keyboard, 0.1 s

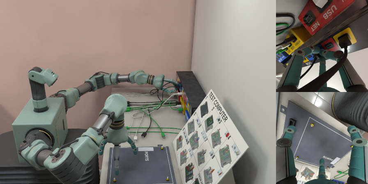R -83 721 962, 0 100 0, -3 0 100, 142, tips 0 -82 147, 71 41 147, -71 41 147. L 238 699 1648, 96 15 -24, 26 -13 96, 1, tips 0 -2 142, 10 -8 142, -11 -4 144. Base. Camera 805, 0 41 91, 100 0 0

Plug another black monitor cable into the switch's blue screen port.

L> a6 r1 w4 x1 thumb 0 5 4 index 8 -5 7 middle -9 -4 7
